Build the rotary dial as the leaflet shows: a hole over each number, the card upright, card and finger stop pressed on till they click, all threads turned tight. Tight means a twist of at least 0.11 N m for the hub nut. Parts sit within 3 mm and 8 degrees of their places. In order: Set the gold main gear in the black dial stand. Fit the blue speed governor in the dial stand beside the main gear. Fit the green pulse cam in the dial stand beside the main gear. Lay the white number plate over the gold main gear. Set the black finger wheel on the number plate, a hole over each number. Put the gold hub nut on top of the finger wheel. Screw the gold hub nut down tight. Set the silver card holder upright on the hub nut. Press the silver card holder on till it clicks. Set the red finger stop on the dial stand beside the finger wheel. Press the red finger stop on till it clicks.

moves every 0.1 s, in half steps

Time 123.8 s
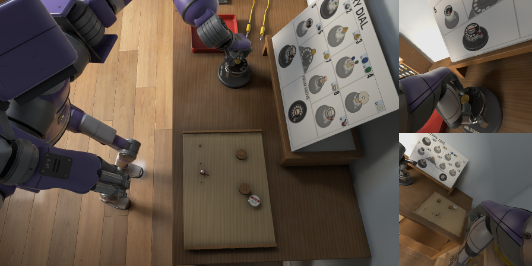C567 R449633283500600500600500495096t515488623i521606624m504606625r487607622e397622225 L533702403500600499419500442011t518472607i518435608m506456574r490460566e473640449

L498500499500394502500e569480425
L499500496500394502500
L500500498500396502500t500500499e550498433
L497502497500398502500e542488433
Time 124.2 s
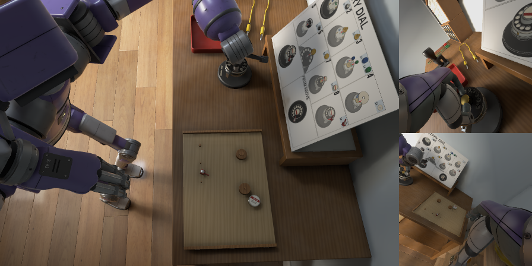C567 R449633283500600500600500495096t515488623i521606624m504606625r487607622e397622225 L533702402501600499485500401011t518472607i518435608m506456574r490460566e486638434

L499500496500398502500e535480437
L500498498500412502500
L500500498500452500500
hold
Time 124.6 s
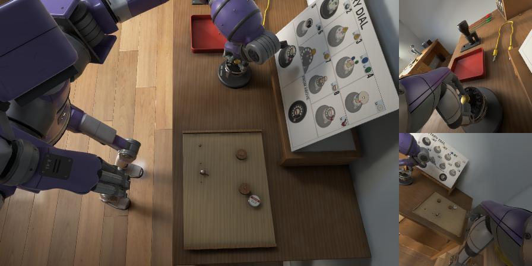C567 R449633283500600500600500495096t515488623i521606624m504606625r487607622e397622225 L533702402500600500552500414011t518472606i518435608m506456574r490460566e491636425

L500500500
hold
Lt500496501i500505500
hold
